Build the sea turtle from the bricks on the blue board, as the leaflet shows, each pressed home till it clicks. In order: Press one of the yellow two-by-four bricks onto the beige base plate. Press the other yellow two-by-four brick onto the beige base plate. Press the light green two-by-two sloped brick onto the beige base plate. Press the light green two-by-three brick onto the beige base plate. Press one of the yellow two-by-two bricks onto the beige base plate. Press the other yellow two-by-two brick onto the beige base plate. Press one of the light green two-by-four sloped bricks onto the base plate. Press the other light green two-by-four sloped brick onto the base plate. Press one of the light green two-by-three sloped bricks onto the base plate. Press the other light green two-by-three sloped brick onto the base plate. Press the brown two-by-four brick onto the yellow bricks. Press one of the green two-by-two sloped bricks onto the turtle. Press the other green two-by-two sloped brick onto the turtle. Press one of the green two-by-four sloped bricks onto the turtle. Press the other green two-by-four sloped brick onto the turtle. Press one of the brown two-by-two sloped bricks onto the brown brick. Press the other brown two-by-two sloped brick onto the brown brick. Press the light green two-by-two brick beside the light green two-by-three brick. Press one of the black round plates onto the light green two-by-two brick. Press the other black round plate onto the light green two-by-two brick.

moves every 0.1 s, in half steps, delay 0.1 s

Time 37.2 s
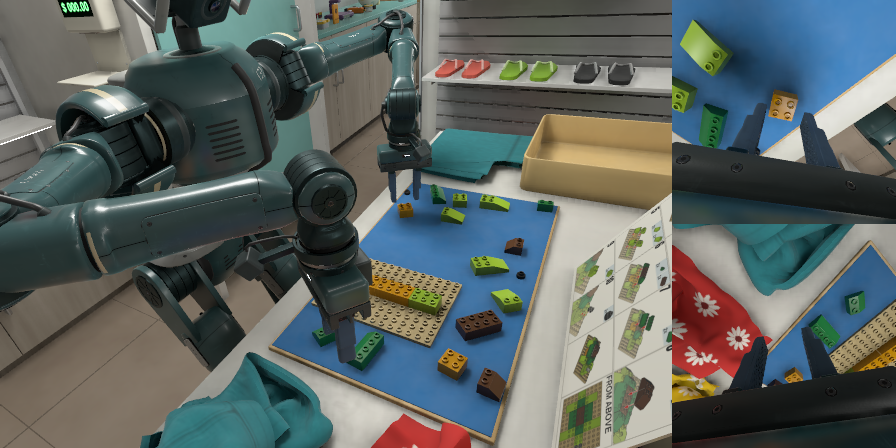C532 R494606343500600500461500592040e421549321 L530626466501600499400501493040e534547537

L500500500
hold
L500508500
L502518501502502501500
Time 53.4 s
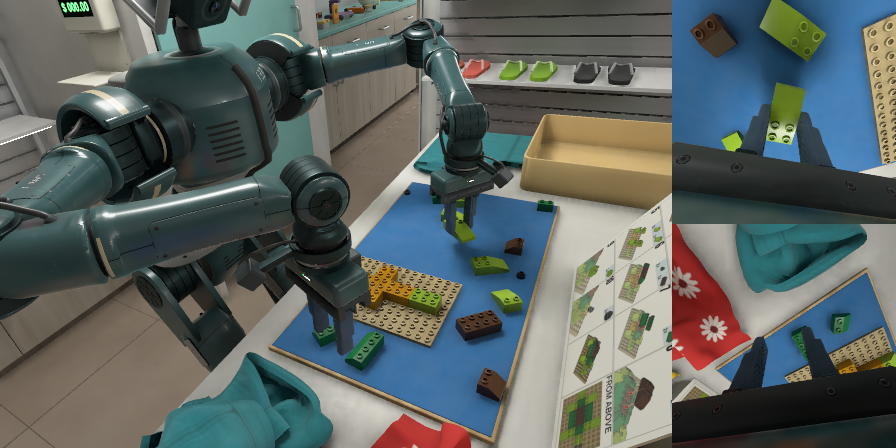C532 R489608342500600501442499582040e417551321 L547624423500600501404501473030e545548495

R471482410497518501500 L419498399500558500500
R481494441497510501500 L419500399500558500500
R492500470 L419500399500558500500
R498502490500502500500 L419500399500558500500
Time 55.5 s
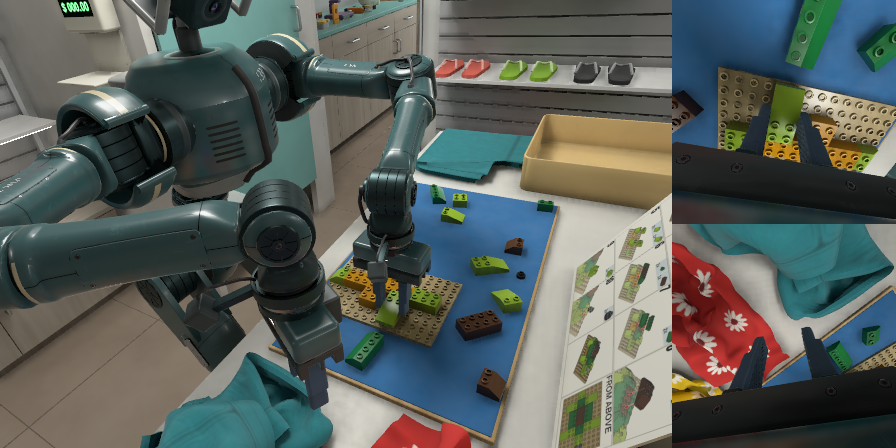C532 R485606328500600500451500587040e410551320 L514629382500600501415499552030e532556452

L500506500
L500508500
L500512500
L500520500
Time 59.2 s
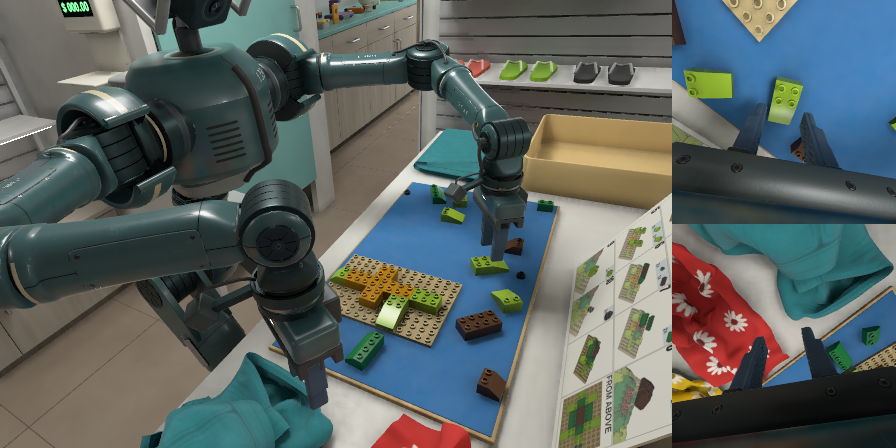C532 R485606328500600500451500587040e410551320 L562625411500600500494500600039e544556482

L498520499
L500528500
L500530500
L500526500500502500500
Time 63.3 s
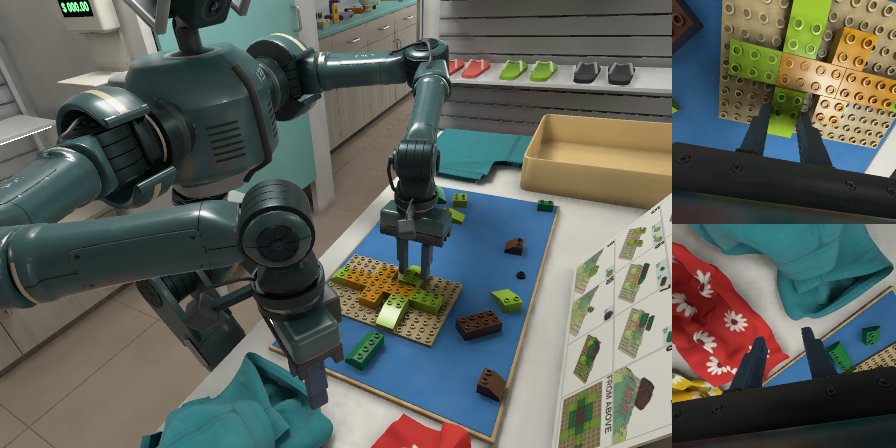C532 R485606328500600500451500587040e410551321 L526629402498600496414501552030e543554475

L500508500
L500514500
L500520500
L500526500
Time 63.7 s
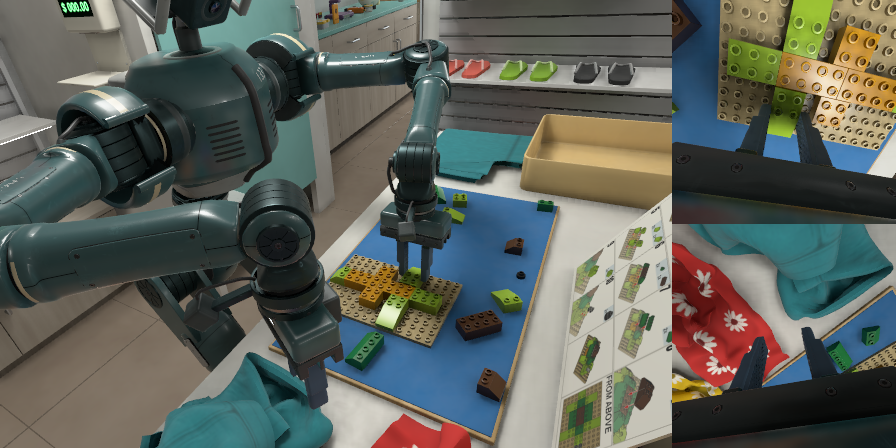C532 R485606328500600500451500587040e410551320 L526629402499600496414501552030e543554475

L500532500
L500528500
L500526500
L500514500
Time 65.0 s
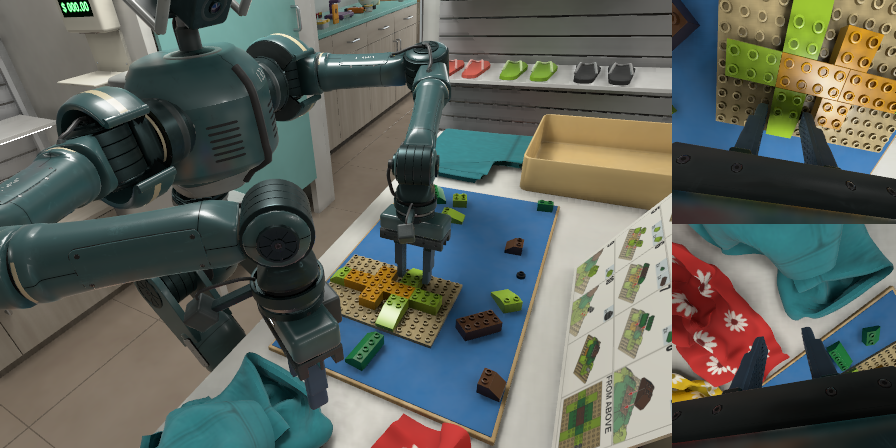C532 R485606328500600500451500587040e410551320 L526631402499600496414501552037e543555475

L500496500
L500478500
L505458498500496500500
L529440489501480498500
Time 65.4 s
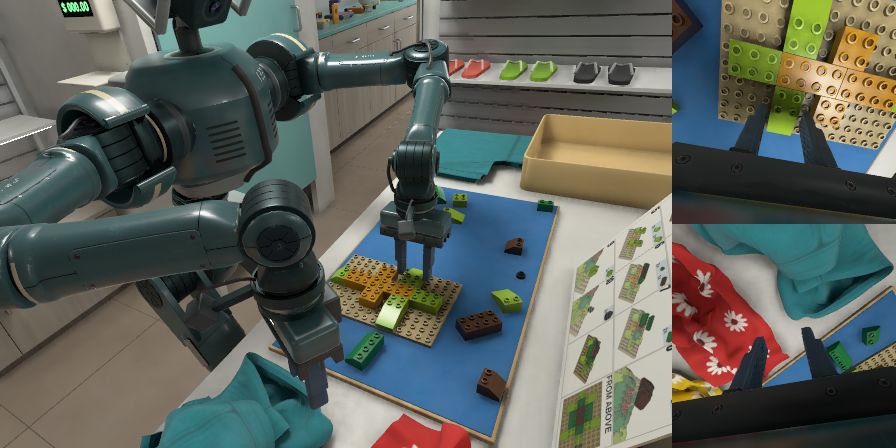C532 R485606328500600500451500587040e410551321 L526626402499600496414501551037e543553475

L559434477503460499500
L593462461504446500500
L614500453504438502500
L616522454504440502500
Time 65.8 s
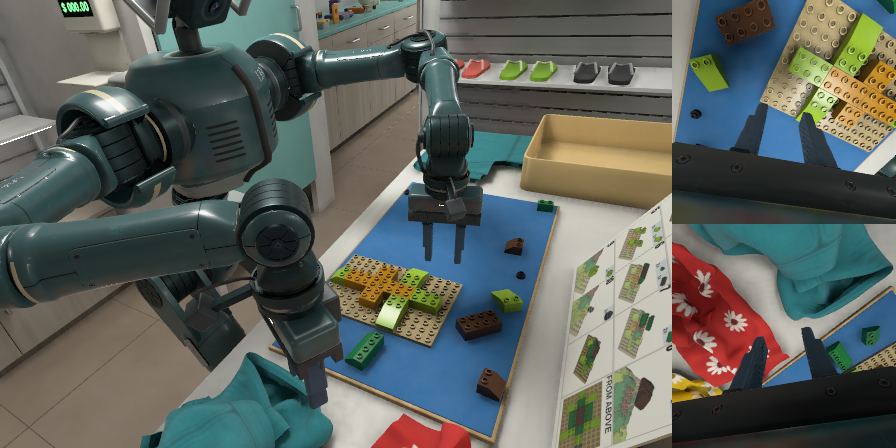C532 R485606328500600500451500587040e410551320 L543618395500600498402500518037e541551470

L608524457503444499500
L583524468503456499500
L554530479501472498500
L529526489501486498500
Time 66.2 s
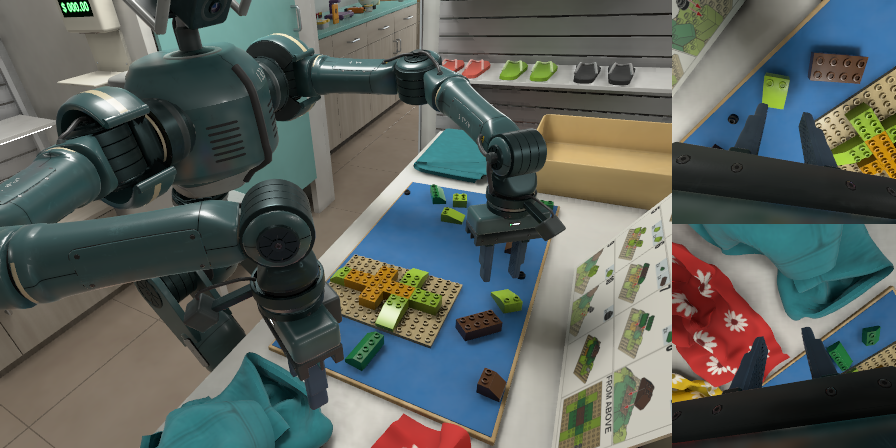C532 R485606328500600500451500587040e410551320 L561623388500600500401500486037e535557458

hold
hold
hold
L500502500498500499503
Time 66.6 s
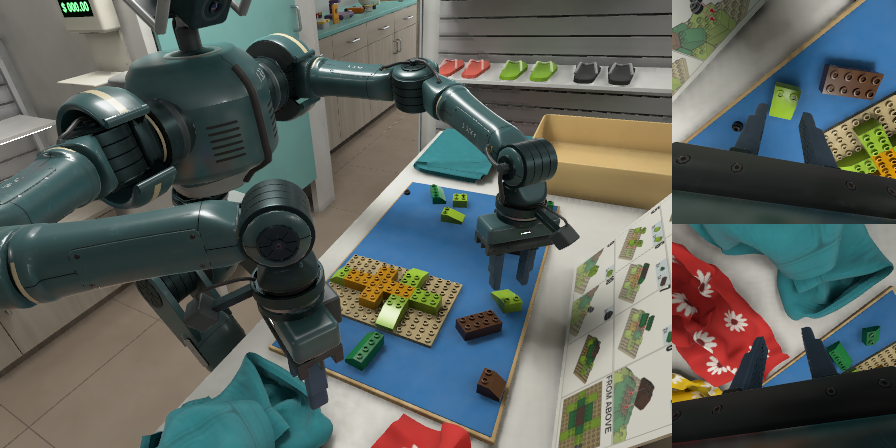C532 R485606328500600500451500587040e410551321 L562625387500600500401500484037e534558456

L500512500498502499500
L501522498
L501530498500502500500
L501530498
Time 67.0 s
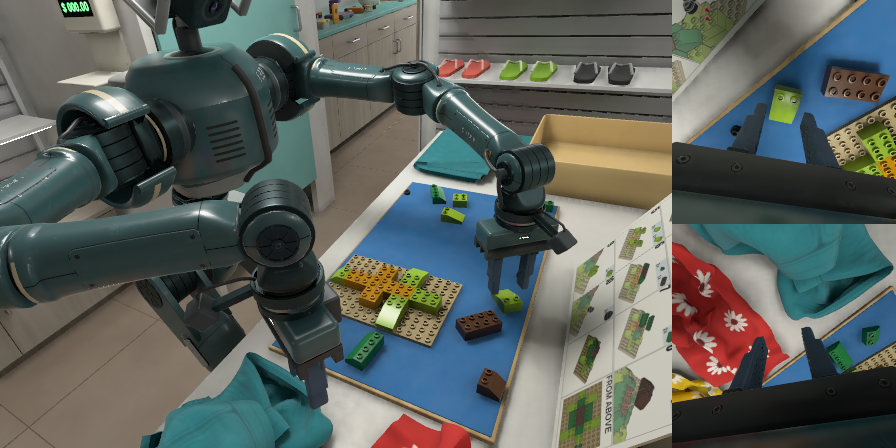C532 R485606328500600500451500587040e410551321 L563629387501600499401501485040e534560456

L500526500
L500520500
hold
hold
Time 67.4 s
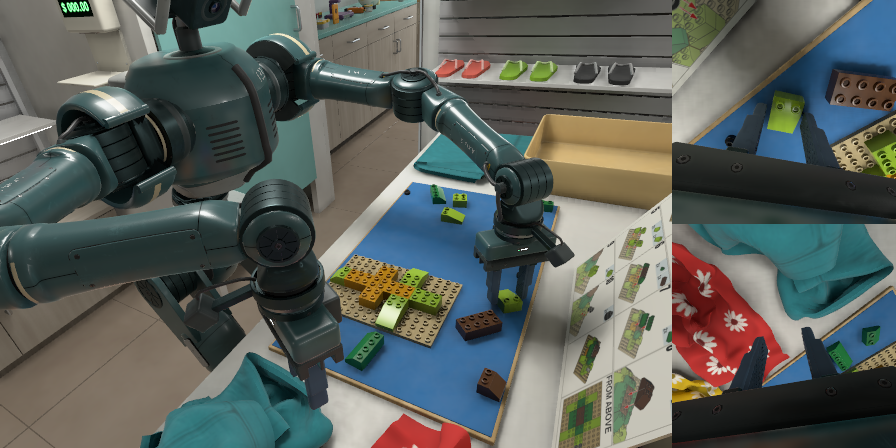C532 R485606328500600500451500587040e410551320 L563633387501600499401501485040e534563455

hold
L500500500500500500460
hold
hold
hold
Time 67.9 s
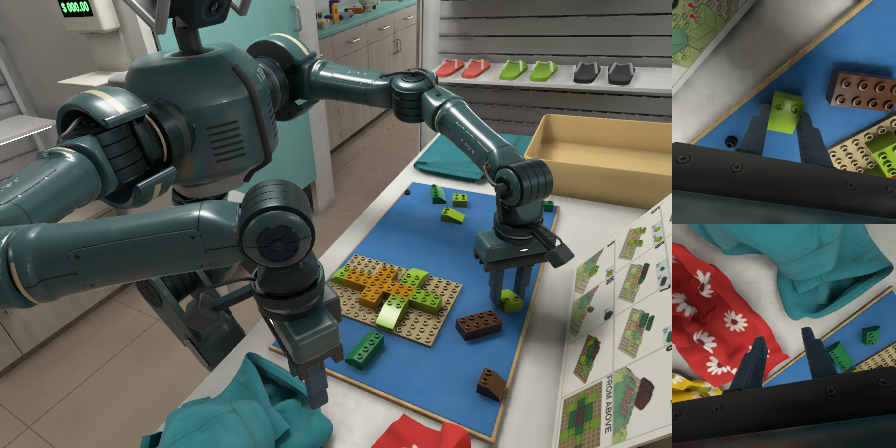C532 R485606328500600500451500587040e410551320 L563633387501600499401501485031e534563455

L497492501
L497478503500502500500
L478464510500508500500
L448456522500518500500
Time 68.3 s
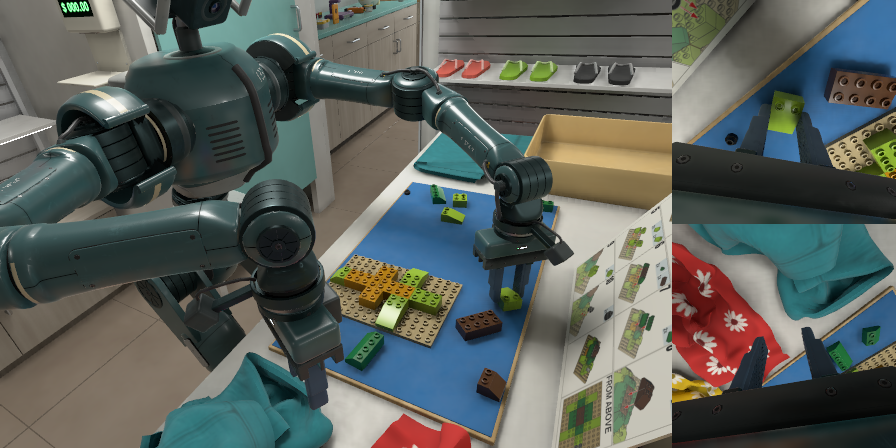C532 R485606328500600500451500587040e410551320 L562630388501600499401501486030e535560458

L419462538502528501500e530452560
L399478546502536501500
L389494550502540501500
L384498552501540503500
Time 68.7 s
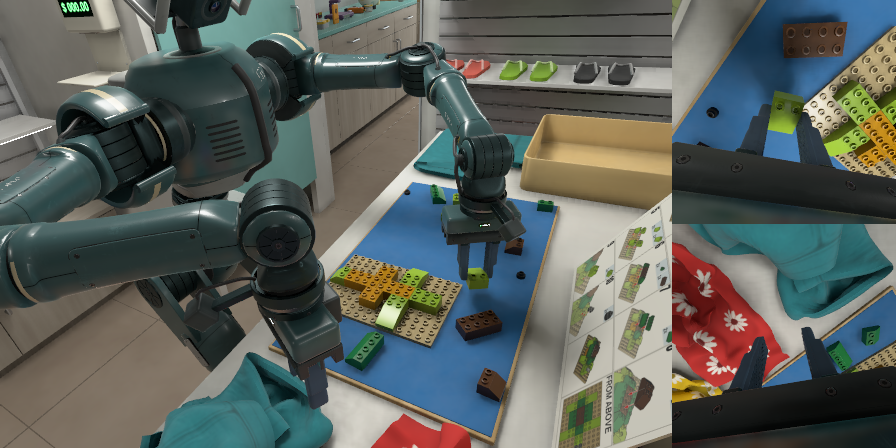C532 R485606328500600500451500587040e410551320 L544624395501600500400501508030e541552470

L384496552501540503500
L384498552502540501500
L389500550502538501500
L395502546502536501500
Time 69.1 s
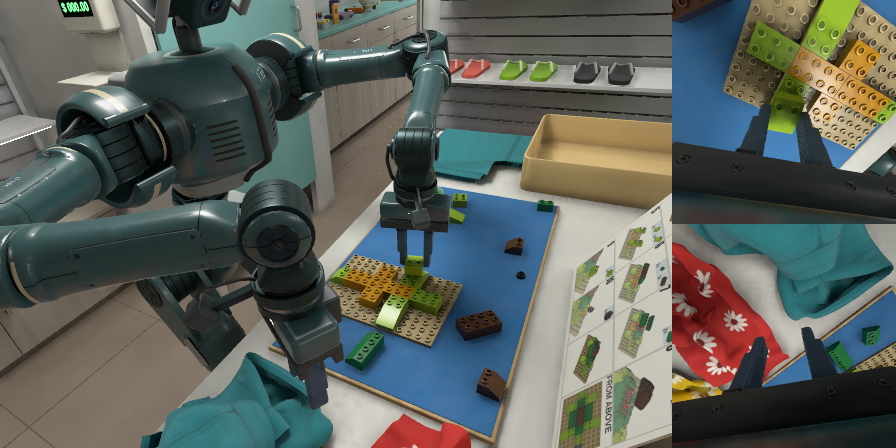C532 R485606328500600500451500587040e410551320 L520623406501600500407501536030e543549476

L414506538502528501500
L443512524502518501500e496496489
L470512513502508501500
hold
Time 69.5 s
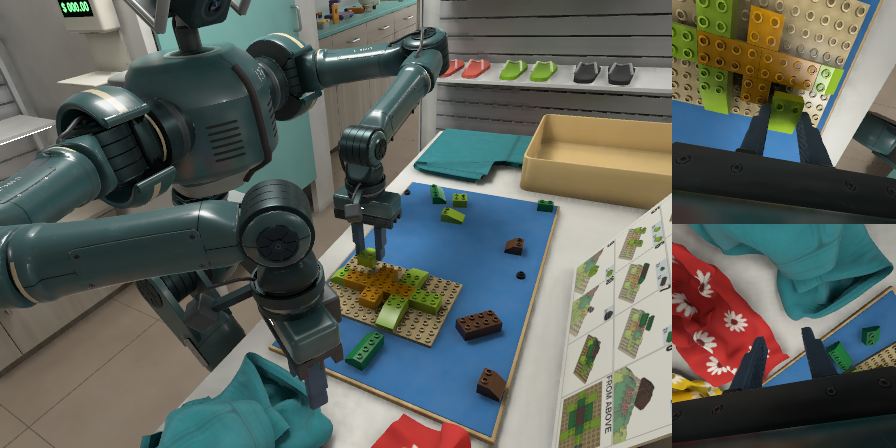C532 R485606328500600500451500587040e410552320 L505625413501600500414500551030e542548474

hold
hold
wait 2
L501506498497500503500
L499512497
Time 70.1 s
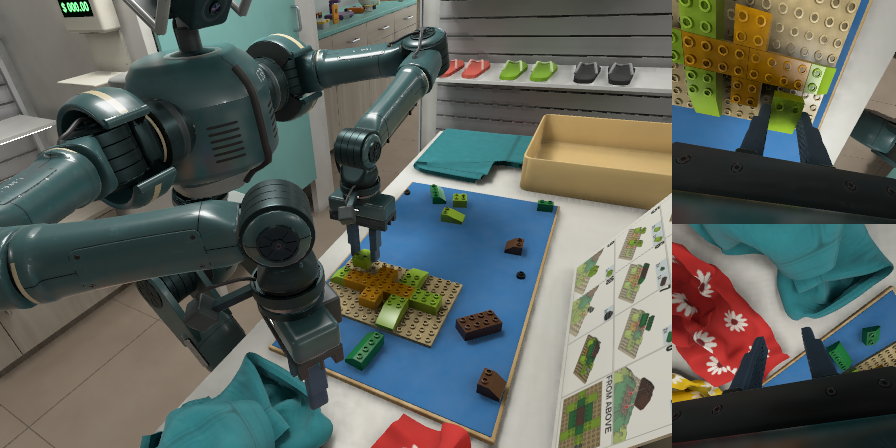C532 R485606328500600500451500587040e410552321 L505625413501600501414500552030e542549475

L499516497
L497518497499500502500
L498516499
L500514500
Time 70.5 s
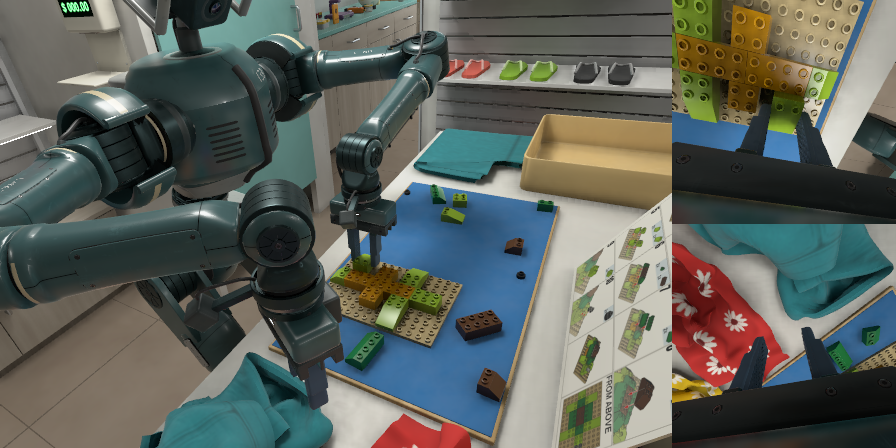C532 R485606328500600500451500587040e410552321 L504628413499600499414499552030e542551474

L500510500
L500506500
L500506500
L500508500
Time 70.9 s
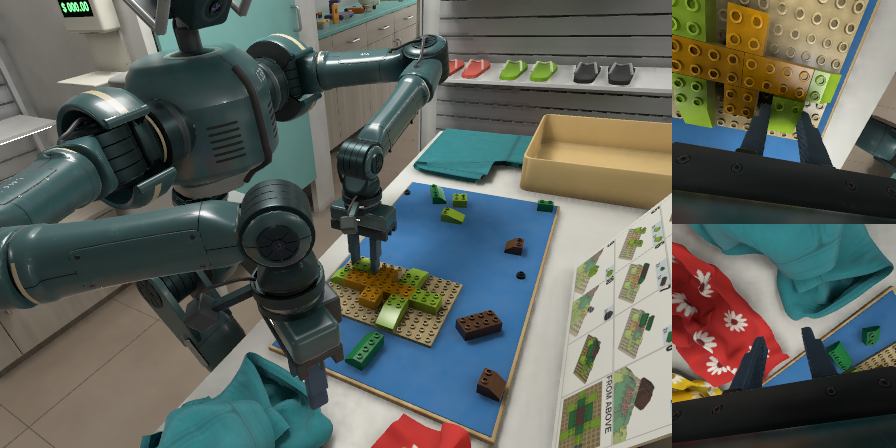C532 R485606328500600500451500587040e410552321 L504630413499600499414499552030e542552474

L500514500
L500522500
L500528500500500500500
L500530500
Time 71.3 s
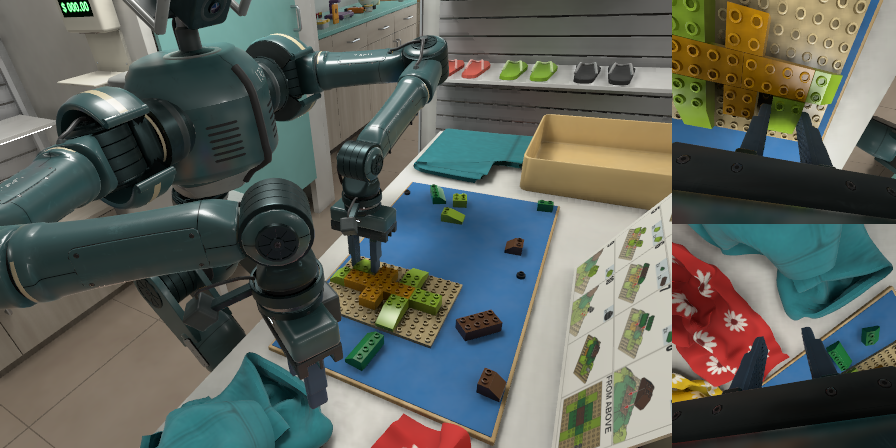C532 R485606328500600500451500587040e410551321 L504631413499600499414500552030e542553474

L500530500
L500528500
L500518500
L500506500
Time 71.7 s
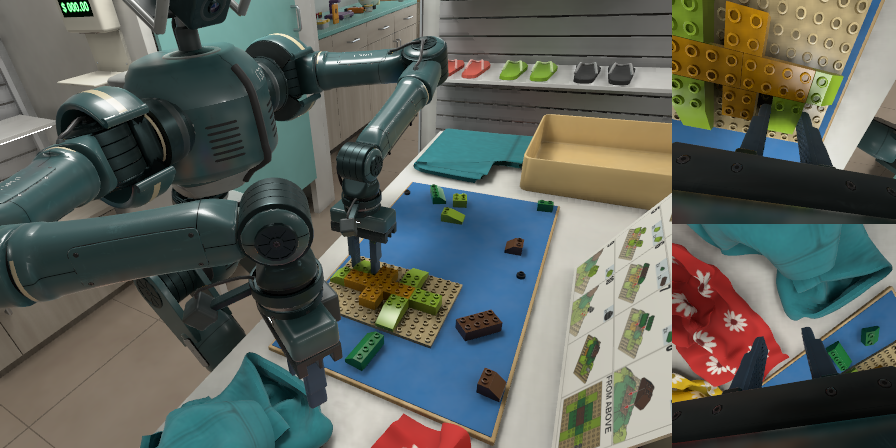C532 R485606328500600500451500587040e410552321 L504631413499600498414500552030e542553474

L500504500
hold
hold
hold
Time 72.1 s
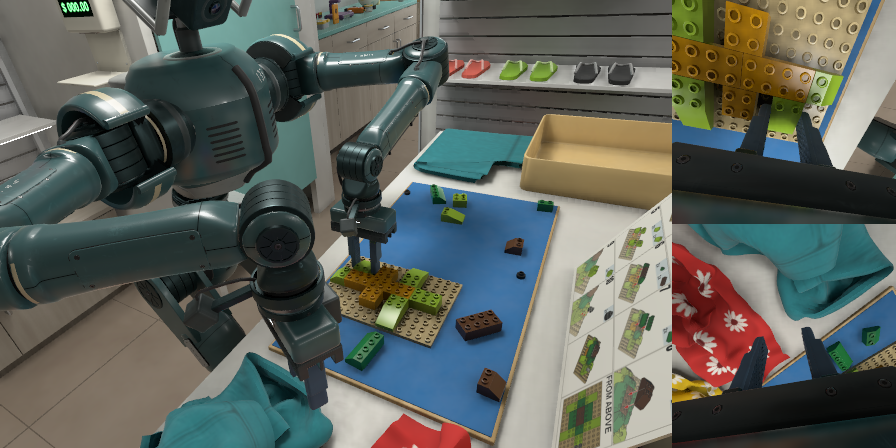C532 R485606328500600500451500587040e410552321 L504631413499600499414500552030e542553474

L500500500500500500500
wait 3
L500500500500500500510
L500500500500500500508
hold
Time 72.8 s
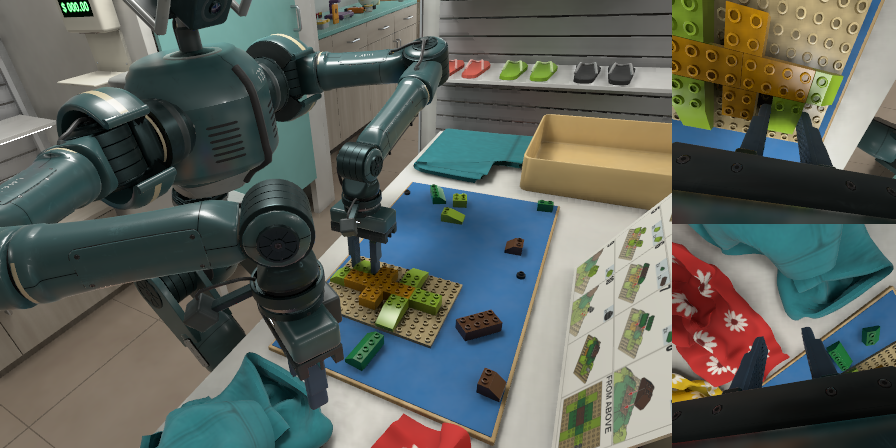C532 R485606328500600500451500587040e410552321 L504631413499600499414500552036e542553474

hold
hold
L500484500
L502466501500496500500
L519442515500476500500
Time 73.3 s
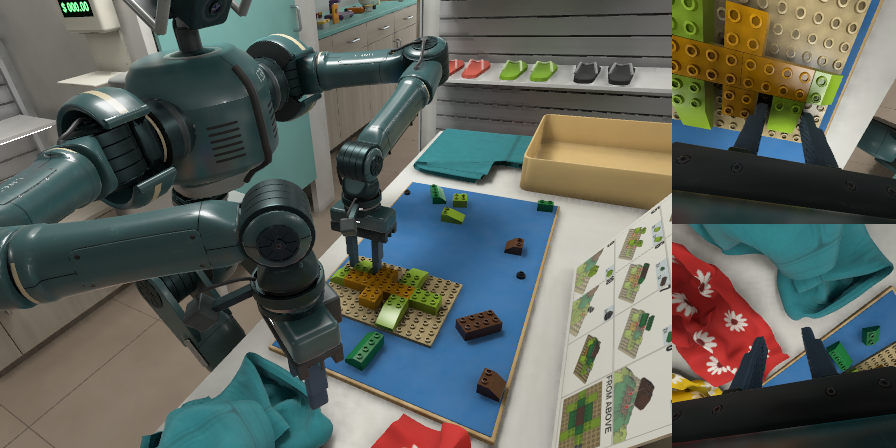C532 R485606328500600500451500587040e410552320 L504629413499600498414500551038e542551475

L543430535500450500500
L570450559500428500500
L590484577502414501500
L603508587502408501500
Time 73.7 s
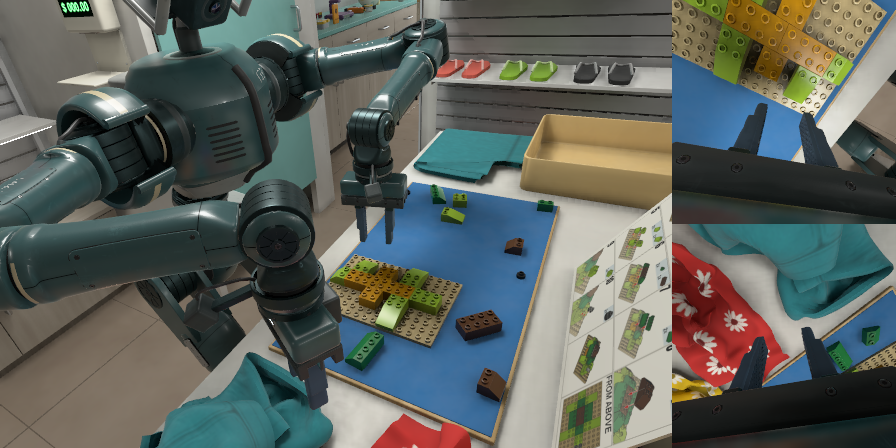C532 R485606328500600500451500587040e410552321 L515618422500600498401500514038e545546492

L605512588502408501500e497504617
L605512588502408501500e488504607
L603512587502408501500e483506595
L601512586502410501500
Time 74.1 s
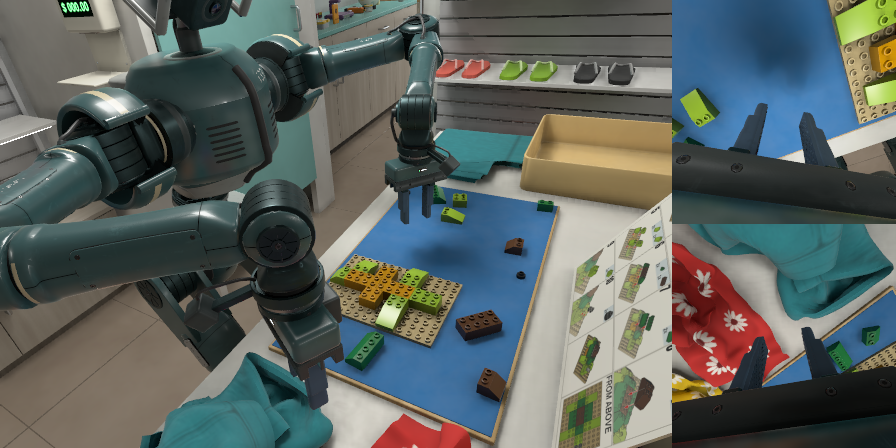C532 R485606328500600500451500587040e410552321 L537620440500600499414499449038e543547515

L597514582502414501500
L573520562503436499500
L544526538501462498500
L521520516501484498500
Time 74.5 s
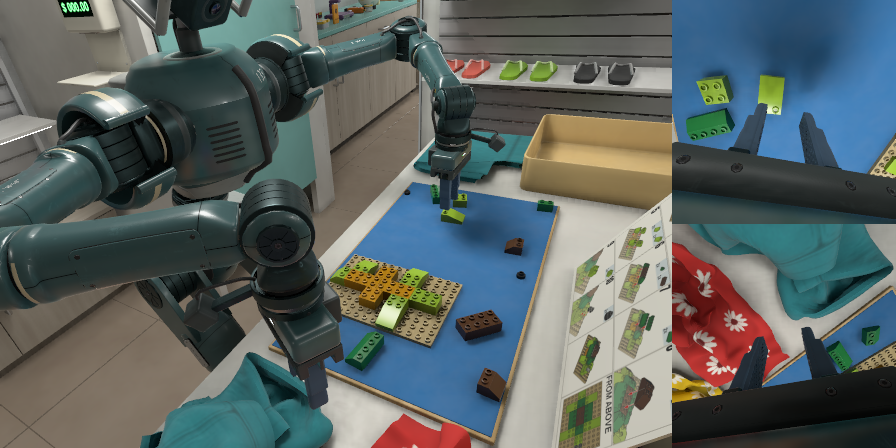C532 R485606328500600500451500587040e410552321 L554624455500600500452500412038e540550526

hold
hold
hold
hold
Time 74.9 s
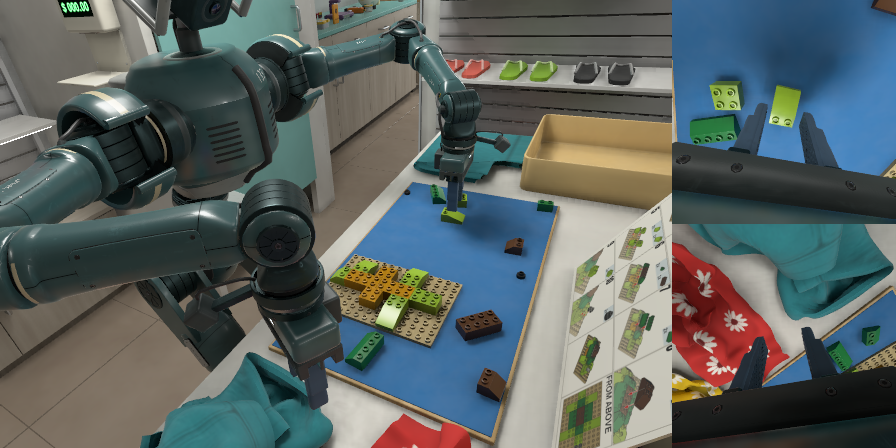C532 R485606328500600500451500587040e410552321 L556626456500600500456500410038e540551527

hold
L498508499
L496518498
L497528501
L500530500
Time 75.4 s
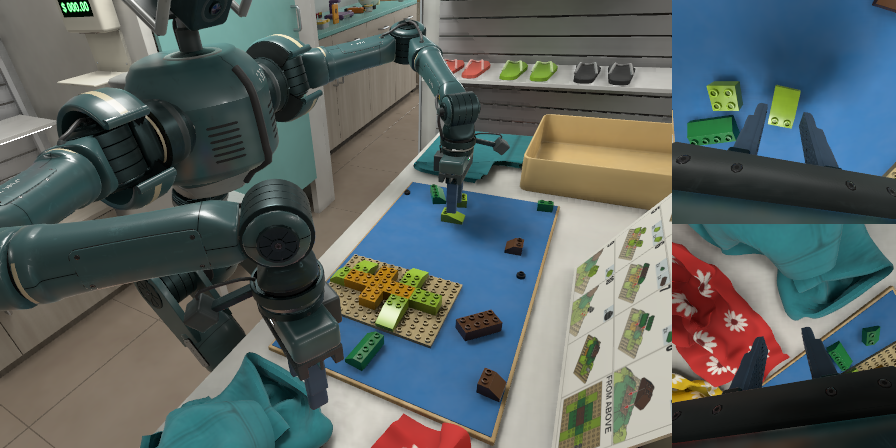C532 R485606328500600500451500587040e410552321 L555628456500600500456500410038e540552526

L500524500
L500516500
hold
L500502500
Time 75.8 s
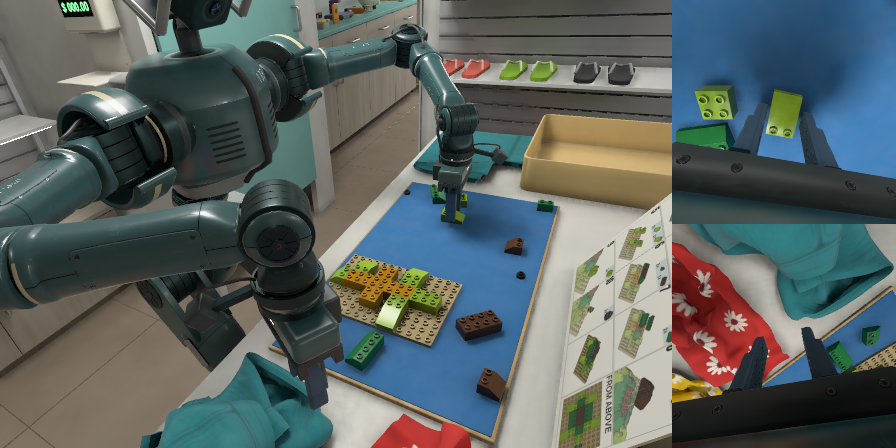C532 R485606328500600500451500587040e410552321 L555633456500600500456500410038e540553525

hold
hold
L500500500500500500462
hold
hold
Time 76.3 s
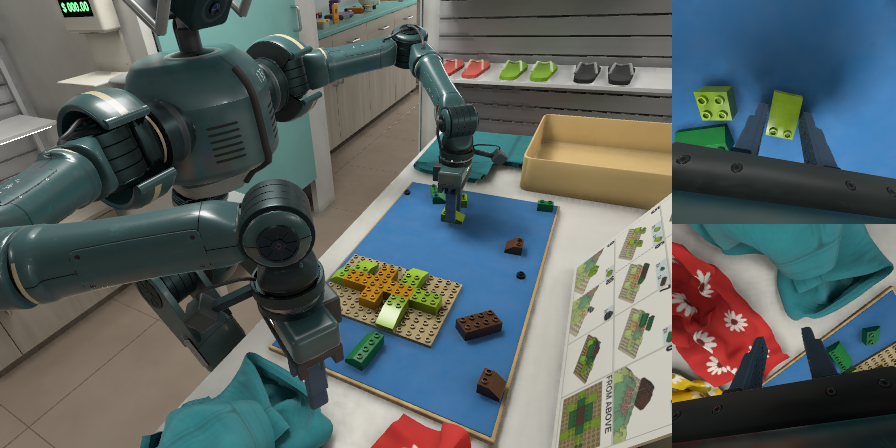C532 R485606328500600500451500587040e410552321 L555633456500600500456500410031e540553525

hold
L498490499500502500500
L495474496500504500500
L478462477500518500500e503478488
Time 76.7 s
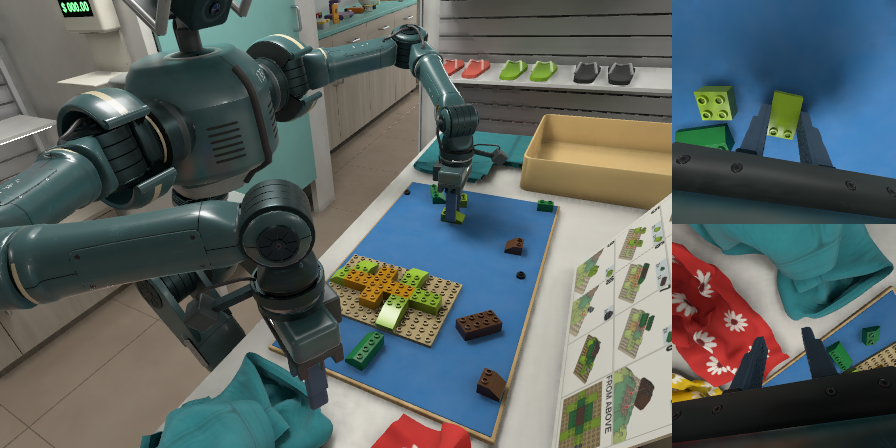C532 R485606328500600500451500587040e410552321 L555631456500600500455500411030e540553526

L448458450500540500500e511474461
L422468425500558500500e518480436
L409482410500570500500e521486415
L405494406502576501500
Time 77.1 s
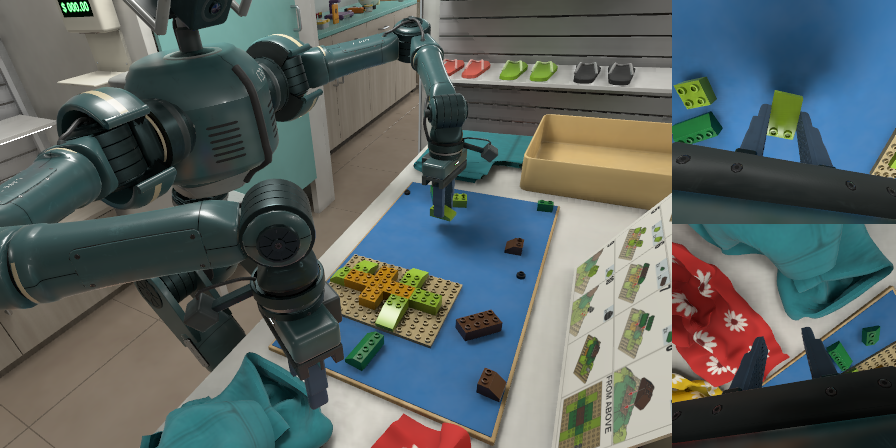C532 R485606328500600500451500587040e410552320 L543624444500600500430500429030e543548514

L403498405500576500500
L400498406499576502500
L401498404499576502500
L403498405500576500500e487500375
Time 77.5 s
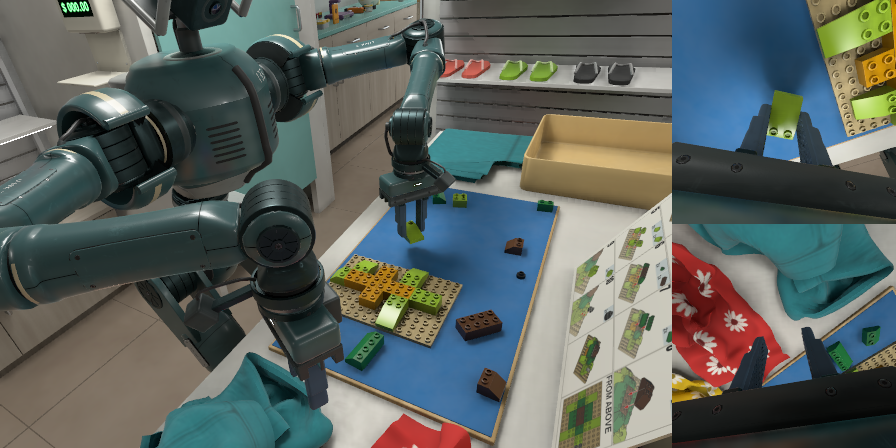C532 R485606328500600500451500587040e410552321 L523623424500600501403500477030e545548489

L403498405500576500500e474496374
L405498406500574500500
L409500410500570500500
L423504427499556502500
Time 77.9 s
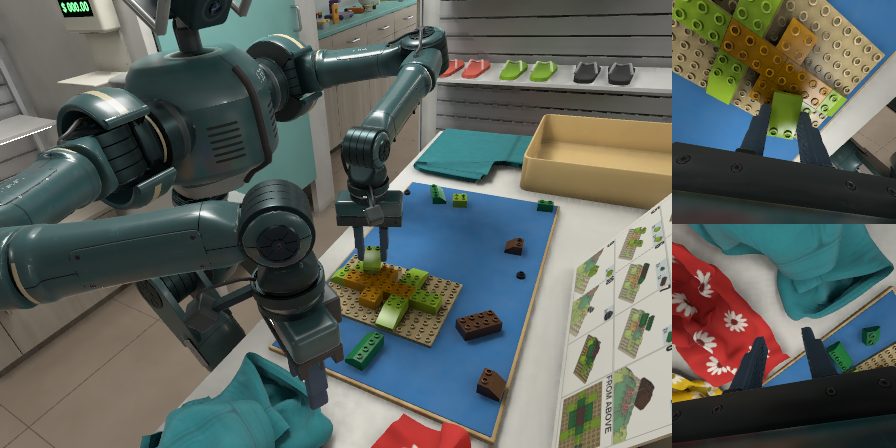C532 R485606328500600500451500587040e410552320 L503623405501600501405500531030e538549464

L450512451497534501500
L474514475497516501500
L491508491
hold
